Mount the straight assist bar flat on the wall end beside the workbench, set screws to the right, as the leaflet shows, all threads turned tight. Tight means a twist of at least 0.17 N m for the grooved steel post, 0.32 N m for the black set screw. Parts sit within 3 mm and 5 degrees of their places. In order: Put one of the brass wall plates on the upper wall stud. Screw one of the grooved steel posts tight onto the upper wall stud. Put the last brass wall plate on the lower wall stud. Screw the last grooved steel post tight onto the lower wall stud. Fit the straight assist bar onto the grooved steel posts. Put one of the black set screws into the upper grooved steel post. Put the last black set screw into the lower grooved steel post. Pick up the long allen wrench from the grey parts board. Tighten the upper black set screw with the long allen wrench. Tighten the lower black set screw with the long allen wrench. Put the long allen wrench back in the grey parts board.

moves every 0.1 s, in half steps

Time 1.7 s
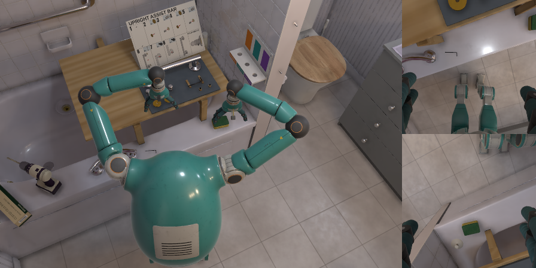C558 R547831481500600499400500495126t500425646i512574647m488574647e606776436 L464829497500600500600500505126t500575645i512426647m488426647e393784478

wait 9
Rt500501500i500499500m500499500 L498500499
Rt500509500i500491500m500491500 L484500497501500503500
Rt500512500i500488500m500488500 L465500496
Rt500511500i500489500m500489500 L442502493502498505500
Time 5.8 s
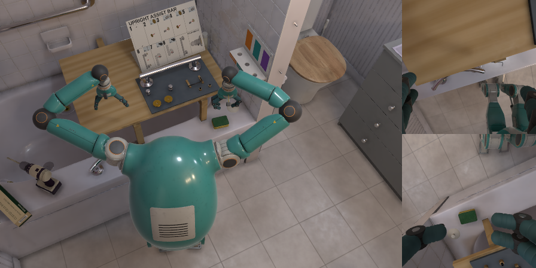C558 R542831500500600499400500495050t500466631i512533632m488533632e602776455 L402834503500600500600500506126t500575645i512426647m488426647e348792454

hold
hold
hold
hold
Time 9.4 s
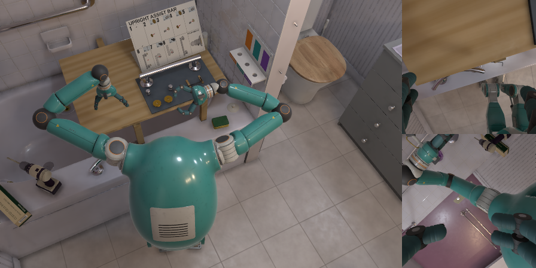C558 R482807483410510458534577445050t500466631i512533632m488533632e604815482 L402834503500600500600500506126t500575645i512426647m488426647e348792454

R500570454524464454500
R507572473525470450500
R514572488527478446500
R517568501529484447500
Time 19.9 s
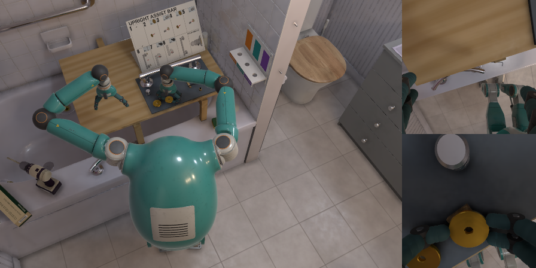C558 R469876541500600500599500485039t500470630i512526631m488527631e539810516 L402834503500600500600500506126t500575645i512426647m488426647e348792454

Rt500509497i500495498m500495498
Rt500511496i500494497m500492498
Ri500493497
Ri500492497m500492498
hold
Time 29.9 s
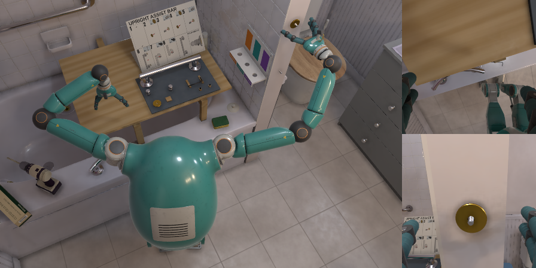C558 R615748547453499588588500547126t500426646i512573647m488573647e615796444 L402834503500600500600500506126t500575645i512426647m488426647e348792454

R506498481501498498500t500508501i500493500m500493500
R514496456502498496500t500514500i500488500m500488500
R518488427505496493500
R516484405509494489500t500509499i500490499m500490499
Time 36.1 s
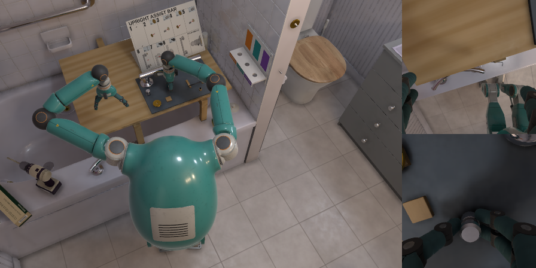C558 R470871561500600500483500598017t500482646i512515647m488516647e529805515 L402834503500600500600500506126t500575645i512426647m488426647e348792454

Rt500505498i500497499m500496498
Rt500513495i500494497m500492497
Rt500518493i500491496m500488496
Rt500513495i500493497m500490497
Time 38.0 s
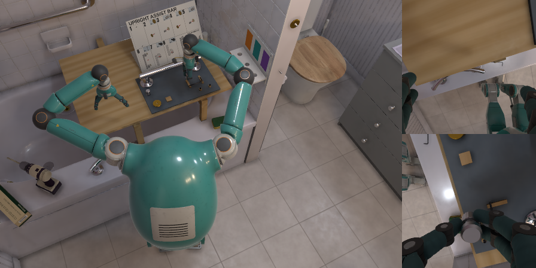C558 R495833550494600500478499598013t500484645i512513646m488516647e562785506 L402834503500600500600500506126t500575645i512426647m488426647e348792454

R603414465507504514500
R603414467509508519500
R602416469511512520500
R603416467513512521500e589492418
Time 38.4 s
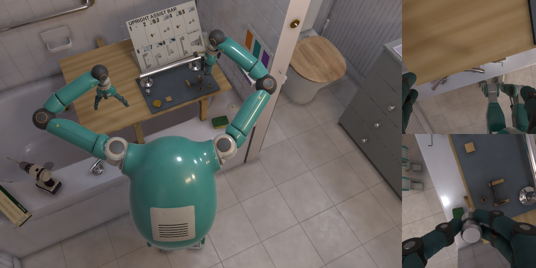C558 R517815543482598507484490598013t500484645i512513646m488516647e584782492 L402834503500600500600499506126t500575645i512426647m488426647e348792454

R603416465516514524500
R604418464518516525500
R604420459520516526500
R604424455521516526500
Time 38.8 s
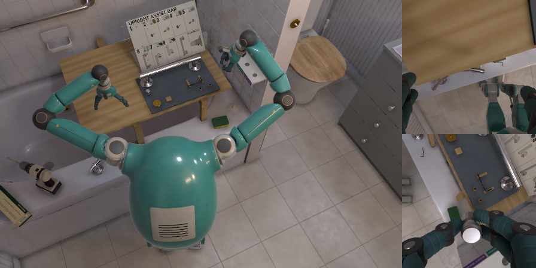C558 R542794535465590525500474596013t500484645i512513646m488516647e602784473 L402834503500600500600500506126t500575645i512426647m488426647e348792454

R604428448523518527500
R604432444523518529500
R605434442526518531500
R606436445529520534500
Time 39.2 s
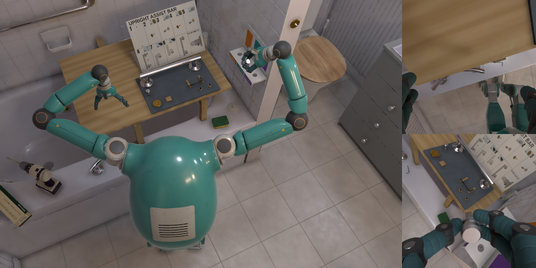C558 R561780525453577543518461590013t500484645i512513646m488516647e613791451 L402834503500600500600500506126t500575645i512426647m488426647e348792454

R609438448529520538500e525548411
R612440465532520542500e517548425
R616442488535520545500e511542444
R618448513533520544500e503526451
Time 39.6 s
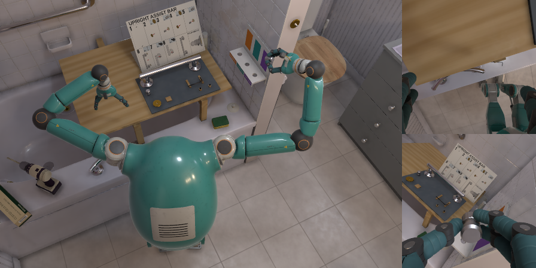C558 R585766517443548566544450574013t500484645i512513646m488516647e617801434 L402834503500600500600500506126t500575645i512426647m488426647e348792454

R617456536532522542500e501514472
R612466547528524536500e500510489
R604474548523526529500e501510507
R585480546519524523500e502504512
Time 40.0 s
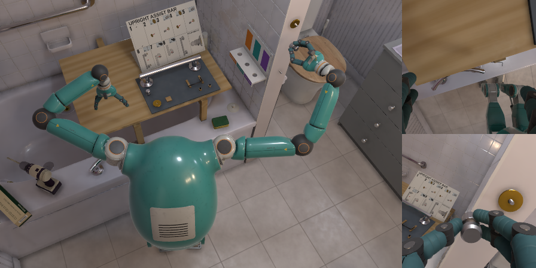C558 R613756526448512584572453551013t500484645i512513646m488516647e617803432 L402834503500600500600500506126t500575645i512426647m488426647e348792454

R563486546515520517500
R539488542508514512500
R515490537504508506500
R500494526
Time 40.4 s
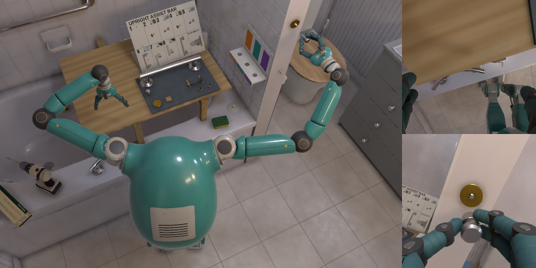C558 R622753535456501590581456540013t500484645i512513646m488516647e617802435 L402834503500600500600500506126t500575645i512426647m488426647e348792454

R498496510502502501500
hold
Rm500485494
R500500500
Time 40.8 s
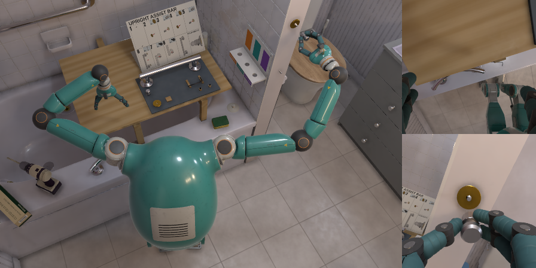C558 R622752536457500590581456539013t500484645i512513646m488516647e617801436 L402834503500600500600500506126t500575645i512426647m488426647e348792454

R494494504500502500500
R485484509498502499500
R479478515498502499500
R479480519
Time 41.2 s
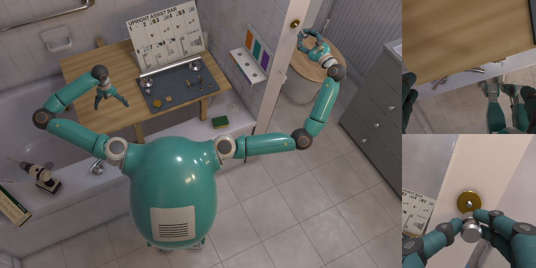C558 R620750538458501591582457538013t500484645i512513646m488516647e616800437 L402834503500600500600500506126t500575645i512426647m488426647e348792454

R483486519500502500500
R488494519
R491498516
hold
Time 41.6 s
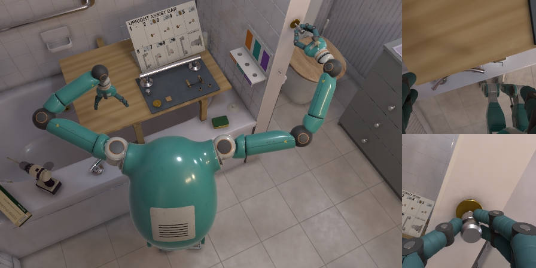C558 R617748542459501591582456537013t500484645i512513646m488516647e616798440 L402834503500600500600500506126t500575645i512426647m488426647e348792454

hold
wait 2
R500500500
R498500504
R497500507
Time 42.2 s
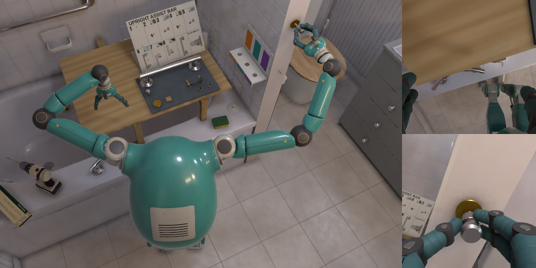C558 R617748543459501591582456537013t500484645i512513646m488516647e616798440 L402834503500600500600500506126t500575645i512426647m488426647e348792454

R494500510
R494500510
R494500510
R496500509
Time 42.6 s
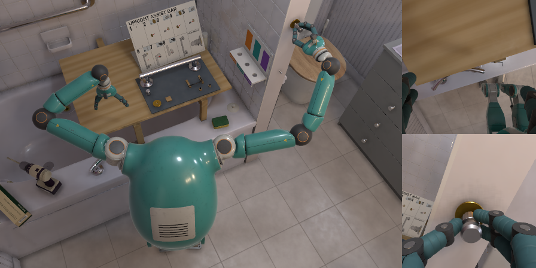C558 R616748545459501591582456537013t500484645i512513646m488516647e616798441 L402834503500600500600500506126t500575645i512426647m488426647e348792454

R496500509
R496500509
R495500511
R500500500
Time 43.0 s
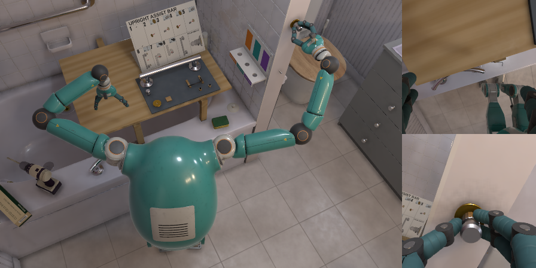C558 R615748546459501591582456537013t500484645i512513646m488515646e616797442 L402834503500600500600500506126t500575645i512426647m488426647e348792454

hold
hold
hold
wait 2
R499500502499500502500
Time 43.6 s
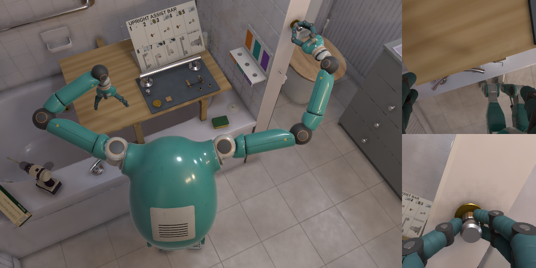C558 R615748546459501591582456537013t500484645i512513646m488515646e616797441 L402834503500600500600500506126t500575645i512426647m488426647e348792454

R499500502488500528500
R499500502473498558500
R499502502466498577500
R498502504464498580500
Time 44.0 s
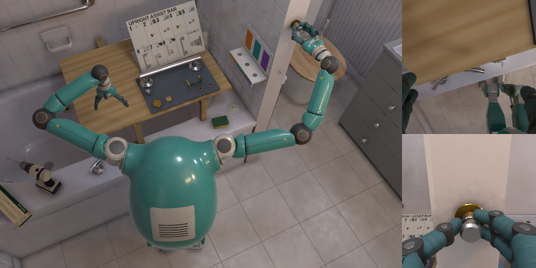C558 R615748546459500591591503541013t500484645i512513646m488515646e616796441 L402834503500600500600500506126t500575645i512426647m488426647e348792454

R499502502464498580500
R498502504462498580500
R497502503462498580500
R497502503464498580500
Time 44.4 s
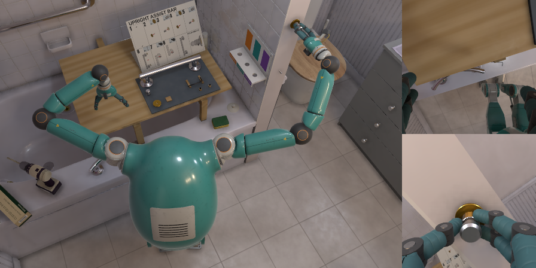C558 R615748546459500591571563532013t500484645i512513646m488515646e615795441 L402834503500600500600500506126t500575645i512426647m488426647e348792454

R497502503464498580500
R495502502463498582500
R494502504461498581500
R494502504462498580500
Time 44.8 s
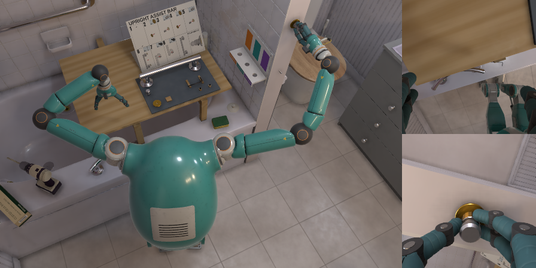C558 R616748547459501591520598508013t500484645i512513646m488515646e615794440 L402834503500600500600500506126t500575645i512426647m488426647e348792454

R493502501464498580500
R493502501464498580500
R492500503464498580500
R490500502464498580500
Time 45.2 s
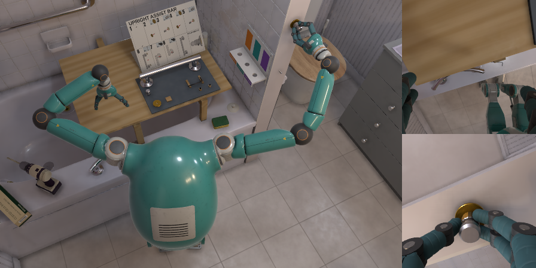C558 R616748547460501592461591482013t500484645i512513646m488515646e615793439 L403834503500600500600500506126t500575645i512426647m488426647e348792454

R491500501464498580500
R491498501464498580500
R490498502464498580500i500491496m500487495
R490496502466498581500
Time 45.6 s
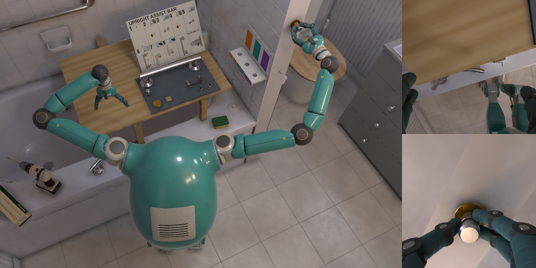C558 R616749547460501592419546464013t500483645i512512646m488515646e614792438 L403834503500600500600500506126t500575645i512426647m488426647e348792454

R491496501466498581500
R491496501465498583500
R491494501465498583500
R493494501464498580500
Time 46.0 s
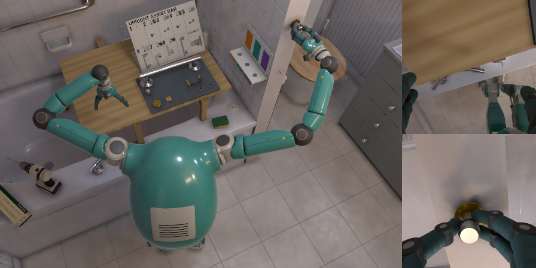C558 R616749547460501592410481461013t500483645i512512645m488514646e614790436 L403834503500600500600500506126t500575645i512426647m488426647e348792454

R494494500464498580500
R494494500466498581500
R493494501466498581500
R494494500466498581500
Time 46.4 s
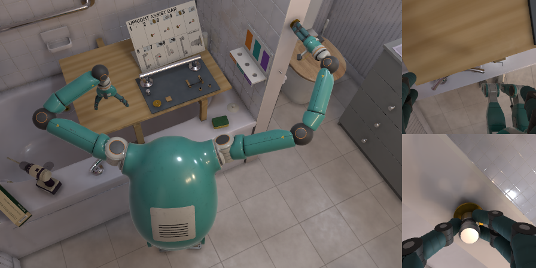C558 R615749547459502591439425474013t500483645i512512645m488514646e612787435 L403834503500600500600500506126t500575645i512426647m488426647e348792454

R496494500466498581500
R496492500466500581500
R496494500464500580500
R496494500466498581500
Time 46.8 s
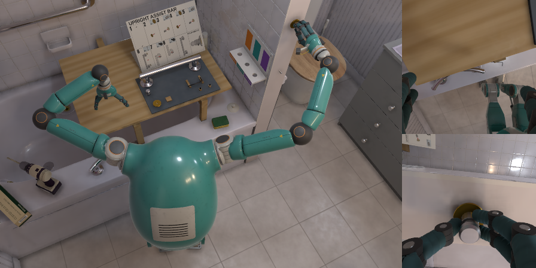C558 R615749547459502591493400499013t500483645i512512645m488515646e611784433 L402834503500600500600500506126t500575645i512426647m488426647e348792454

R497494501466498581500
R497494501470498572500
R497494501482500542500
hold
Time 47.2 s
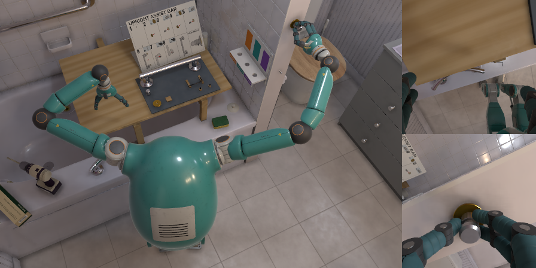C558 R615749547459502591534408517013t500483645i512512645m488515646e609780433 L402834503500600500600500506126t500575645i512426647m488426647e348792454

hold
R500500500500500500500
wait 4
Rt500509497i500496499m500494498
Rt500501500i500499500m500499500
Rt500498500i500501500m500501500
Rt500497500i500503500m500503500
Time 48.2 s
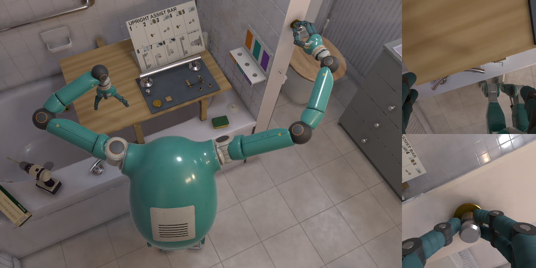C558 R615749546459502591534408517016t500481646i512513646m488516646e609780432 L402834503500600500600500506126t500575645i512426647m488426647e348792454

Rt500497500i500504500m500504500
R499500502t500497500i500504500
Ri500504500
Ri500503500
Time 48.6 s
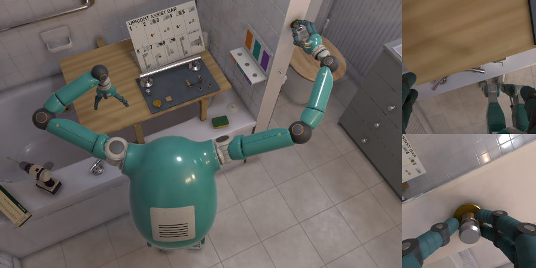C558 R615749547459502591534408517023t500478646i512517646m488520646e609780433 L402834503500600500600500506126t500575645i512426647m488426647e348792454

Ri500503501m500501500
hold
R500500500512500477500m500501500
R500498500530500433500i500501500
R499498502543500403500i500501500
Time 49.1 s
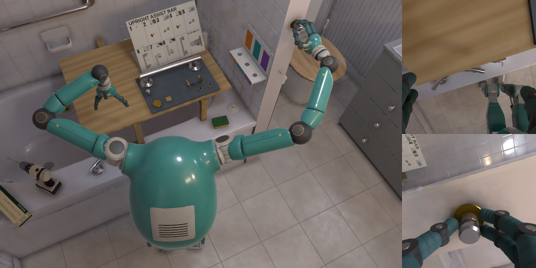C558 R615749547459501591521403511025t500478646i512520647m488520647e610782433 L402834503500600500600500506126t500575645i512426647m488426647e348792454

R500498500549500395500
R502500501549500395500
R502500501547500394500
R502500501547500394500
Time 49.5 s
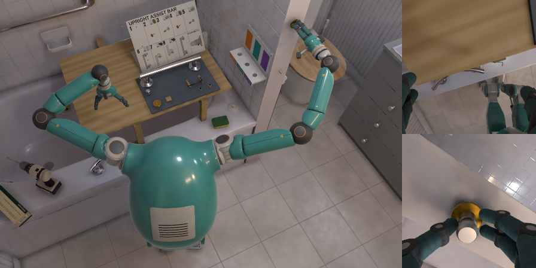C558 R615748547458501591439425473026t500478646i512521647m488521647e612786435 L402834503500600500600500506126t500575645i512426647m488426647e348792454

R500498500547500394500
R500498500548500392500
R500500500549502393500
R502500501549500395500e506516507
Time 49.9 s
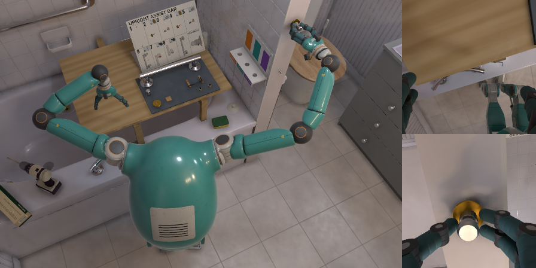C558 R615748547458502591409492459026t500478646i512521647m488521647e613788437 L402834503500600500600500506126t500575645i512426647m488426647e348792454

R501498498547500394500
R500498500547500394500
R500500500547500394500
R500500500549500395500
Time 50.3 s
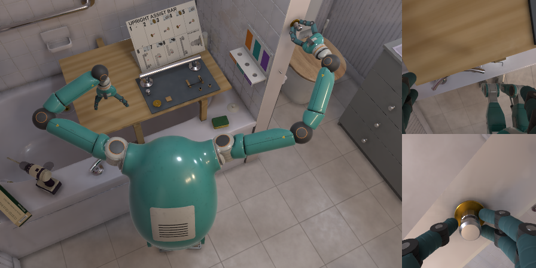C558 R615748547458502591436571469026t500478646i512521647m488521647e614790439 L402834503500600500600500506126t500575645i512426647m488426647e348792454

R500498500549500393500
R498498499549502393500
R498500499549502395500
R498500499547500394500e502512505
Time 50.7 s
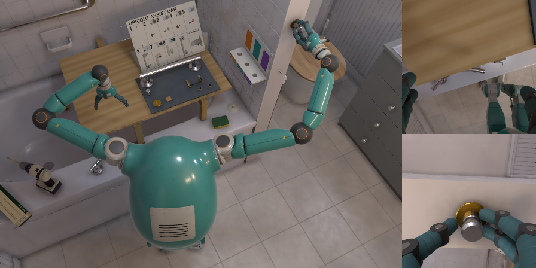C558 R615747547459502591509600502026t500478646i512521647m488521647e614792439 L402834503500600500600500506126t500575645i512426647m488426647e348792454

R500500500547500394500
R500500500548500392500
R498502499548500392500
R498502499549500395500
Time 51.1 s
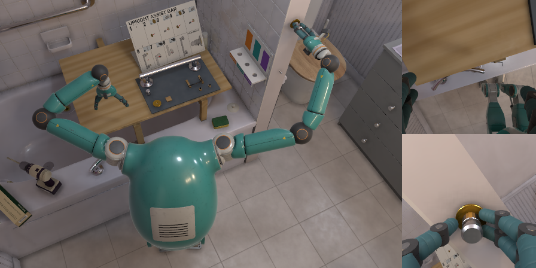C558 R615747547459502591581548535026t500478646i512521647m488521647e615793440 L402834503500600500600500506126t500575645i512426647m488426647e348792454

R500502500549500395500
R500502500548500392500
R500502500548502392500
R500500500537500418500
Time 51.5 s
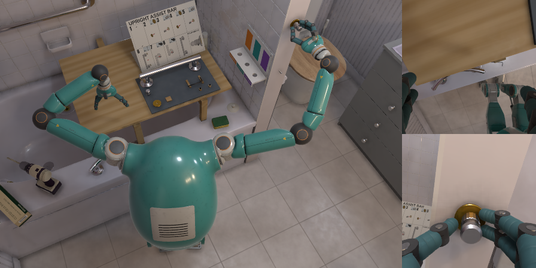C558 R615748547460501591585464538026t500478646i512521647m488521647e615794439 L402834503500600500600500506126t500575645i512426647m488426647e348792454

R500500500519500460500
hold
hold
hold
Rt500506500i500495500m500495500
